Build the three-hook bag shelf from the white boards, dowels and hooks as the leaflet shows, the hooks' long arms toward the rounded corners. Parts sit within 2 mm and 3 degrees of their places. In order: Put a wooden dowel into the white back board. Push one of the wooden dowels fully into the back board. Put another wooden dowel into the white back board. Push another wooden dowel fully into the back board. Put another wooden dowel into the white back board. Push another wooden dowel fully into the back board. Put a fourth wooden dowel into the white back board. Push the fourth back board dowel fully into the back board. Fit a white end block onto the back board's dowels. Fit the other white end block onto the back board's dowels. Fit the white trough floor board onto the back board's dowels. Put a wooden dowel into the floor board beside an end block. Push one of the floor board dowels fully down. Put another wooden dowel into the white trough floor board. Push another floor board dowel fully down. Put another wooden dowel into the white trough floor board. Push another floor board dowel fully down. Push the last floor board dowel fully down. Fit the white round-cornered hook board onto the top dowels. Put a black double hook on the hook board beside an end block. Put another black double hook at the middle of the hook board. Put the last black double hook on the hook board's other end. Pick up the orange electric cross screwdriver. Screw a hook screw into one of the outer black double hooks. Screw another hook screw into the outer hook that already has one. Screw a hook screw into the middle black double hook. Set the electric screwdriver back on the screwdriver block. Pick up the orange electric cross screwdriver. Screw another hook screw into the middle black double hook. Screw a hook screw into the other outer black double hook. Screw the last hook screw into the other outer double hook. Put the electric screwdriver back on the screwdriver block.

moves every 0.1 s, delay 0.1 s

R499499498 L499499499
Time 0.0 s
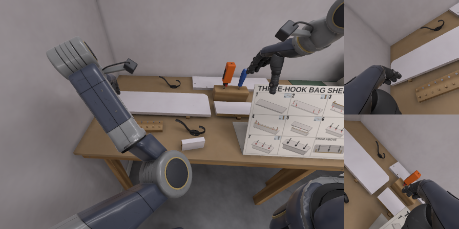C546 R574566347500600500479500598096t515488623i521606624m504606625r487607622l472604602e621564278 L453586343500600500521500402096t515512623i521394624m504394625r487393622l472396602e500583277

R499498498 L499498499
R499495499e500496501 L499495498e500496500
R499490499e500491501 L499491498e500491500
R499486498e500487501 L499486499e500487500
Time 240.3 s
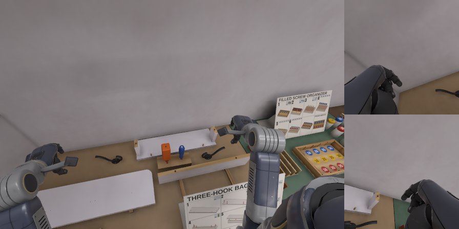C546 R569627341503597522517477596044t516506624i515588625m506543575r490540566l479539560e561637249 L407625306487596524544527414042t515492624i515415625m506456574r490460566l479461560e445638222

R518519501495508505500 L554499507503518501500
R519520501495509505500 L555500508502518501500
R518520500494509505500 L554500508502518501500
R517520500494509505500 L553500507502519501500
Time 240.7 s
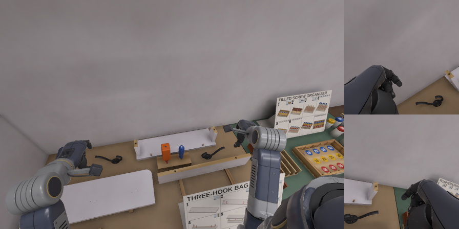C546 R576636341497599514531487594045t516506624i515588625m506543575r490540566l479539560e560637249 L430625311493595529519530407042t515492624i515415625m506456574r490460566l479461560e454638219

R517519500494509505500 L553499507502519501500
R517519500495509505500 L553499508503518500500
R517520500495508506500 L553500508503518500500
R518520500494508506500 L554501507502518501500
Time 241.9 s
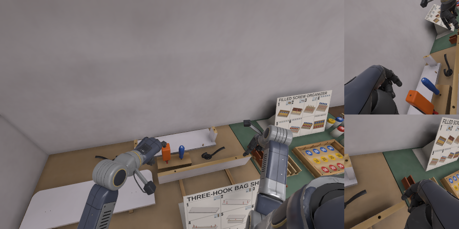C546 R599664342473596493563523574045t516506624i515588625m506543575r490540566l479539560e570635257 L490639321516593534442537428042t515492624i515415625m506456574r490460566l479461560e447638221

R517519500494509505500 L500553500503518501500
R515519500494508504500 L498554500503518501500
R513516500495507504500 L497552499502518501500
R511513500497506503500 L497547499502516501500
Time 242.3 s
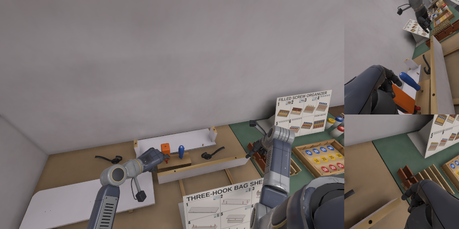C546 R605672342465593488570535563045t516506624i515588625m506543575r490540566l479539560e574633261 L491662321525592532424539448042t515492624i515415625m506456574r490460566l479461560e453638218

R508508499498504502500e509496503 L498535499502511501500
R505505498498503501500 L499522498501507500500
R503502498 L499509498501504500500
L499502498
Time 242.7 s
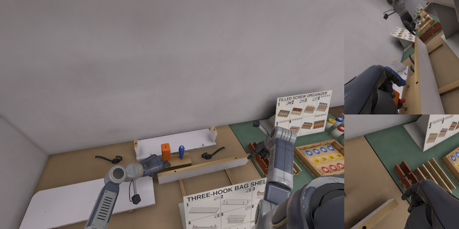C546 R609676342461591487572539557045t516506624i515588625m506543575r490540566l479539560e578632263 L491676321529591529417539461042t515492624i515415625m506456574r490460566l479461560e445638222

R499499499
hold
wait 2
R498499499
hold
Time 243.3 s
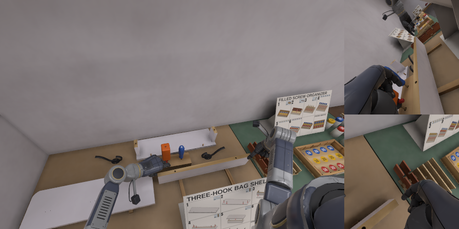C546 R609676343461591487572539557045t516506624i515588625m506543575r490540566l479539560e578632263 L491676321529591530416539461042t515492624i515415625m506456574r490460566l479461560e445638222

hold
hold
R497506498 L498506498
R495513497 L496513497
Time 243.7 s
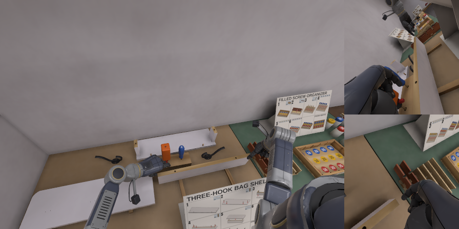C546 R609676343461591487572539557045t516506624i515588625m506543575r490540566l479539560e577632263 L491676321529591530416539461042t515492624i515415625m506456574r490460566l479461560e445638222

R496515497 L496516498
R498513498 L498514499
R496508498 L501509499
R493503498 L503505499
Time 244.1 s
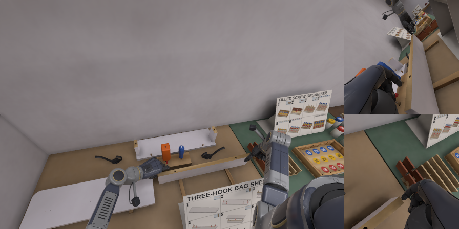C546 R607683342461591487572539557045t516506624i515588625m506543575r490540566l479539560e576632262 L490683321529591530416539461042t515492624i515415625m506456574r490460566l479461560e445638223

R492499497 L505502500
R492499497 L506500500
R491499497 L506499500
R490500497i501495501 L507499500t500497500
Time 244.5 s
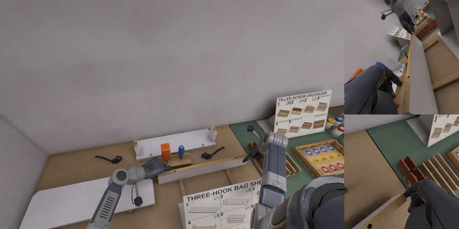C546 R605683342462592487573538557047t516506624i514593625m506543575r490540566l479539560e574633261 L492684321528591530416539461045t514495624i515415625m506456574r490460566l479461560e443638224

Ri502492501 Lt501494500
Ri502488501 Lt502491501
R495501498i502486501 Lt503489501
Ri503484501 Lt503488501
R495499498i503483502 L502499498t503487501
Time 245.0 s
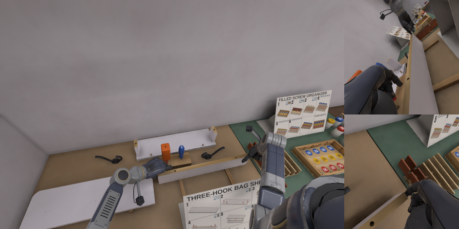C546 R604683341462592488573538557049t515506624i513596624m506543575r490540566l479539560e573634260 L493684322528591530416538461048t513499624i515415625m506456574r490460566l479461560e442638224

R494493498i503482502 L502492498t504485501
R494486498i503481502 L502485498t504484500
R495482499i503480501 L503481497t504481500
R495483498i503479501 L504482497t505480500
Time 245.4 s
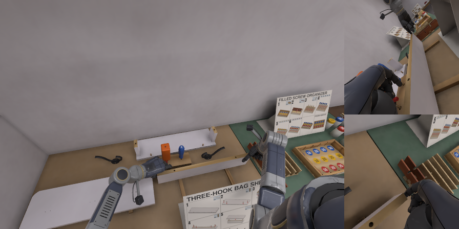C546 R604680341462592487573538556048t515506624i514594625m506543575r490540566l479539560e573634260 L493681322528591530416538461050t513500624i515415625m506456574r490460566l479461560e443638224

R495490498i504479500 L504488497t505479500
R495496498i504478500 Lt505477500
Ri504477500 Lt505476499
Lt506475499
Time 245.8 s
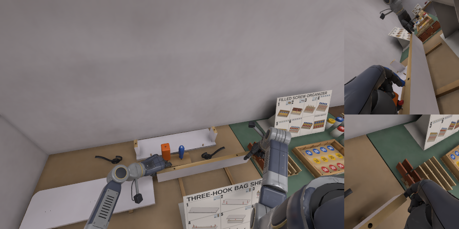C546 R604675341462592488574538556047t515506624i515592625m506543575r490540566l479539560e574633261 L493677322527591530416538461049t514499624i515415625m506456574r490460566l479461560e443638223

Ri503477500 Lt506474499
Ri503476499 Lt506473498
R493498498 L505495496t506472498
R491490500500498502500i503475499 L505487495t506471498
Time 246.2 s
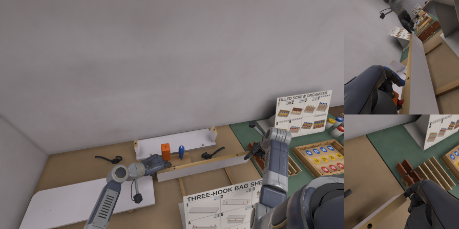C546 R604675341463592488574537556047t515506624i515591625m506543575r490540566l479539560e574633261 L492677322527591530416538461047t514497624i515415625m506456574r490460566l479461560e443638223

R490480502500497502500i503475499 L505477495500499498500t506471498
R489472504500496502500i503474499 L505469494500498498500
R488467504500495502500 L504464493500497498500t507470497
R487465505500495502500i503473499 L504462493500498498500
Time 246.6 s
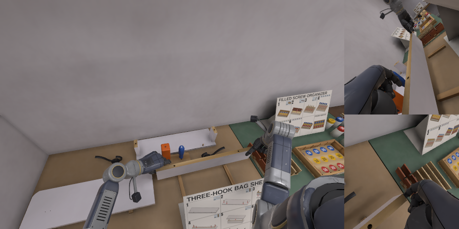C546 R604666343463592488573537558047t515506624i515591625m506543575r490540566l479539560e576632263 L492667321526591531417538459045t514495624i515415625m506456574r490460566l479461560e446638222

R487465505500495502500e513492513 L505462494500498498500t507470497
R487465505500495503500i503472499e514490514 L505462494500498499500t507470497
R487464505499495503500e513489516 L504462493501498498500t507469497e489499505
R486464505499495502500i504471498 L504462493501498498500e486499507
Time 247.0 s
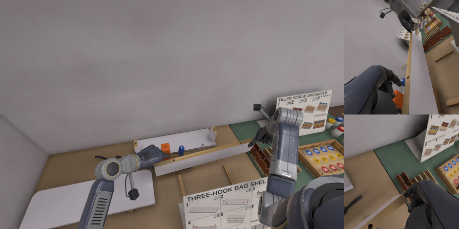C546 R602650346463592487570537561047t515506624i514591625m506543575r490540566l479539560e581629268 L491651319524592532418537456044t514495624i515415625m506456574r490460566l479461560e446638222

R486464505500495502500i505470498 L504462494500498498500
R487464504500495502500i505470498 L506462494500498498500t507469496
R485465505500495503500i505469498 L504462494501497498500
R482466507500494503500 L501463495501497497500
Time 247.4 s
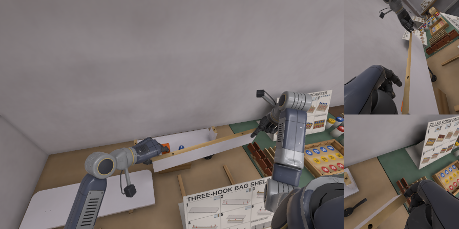C546 R600635349464592486568536564047t515506624i514591625m506543575r490540566l479539560e586623276 L490636318522592533420537452044t514494624i515415625m506456574r490460566l479461560e438637226

R477469510499494502500i504468497 L497466497501498497500
R470476514499494502500 L490474502501498498500
R463484518500494503500i504467497 L483483507501497498500
R459493520500494503500 L478491509501497498500
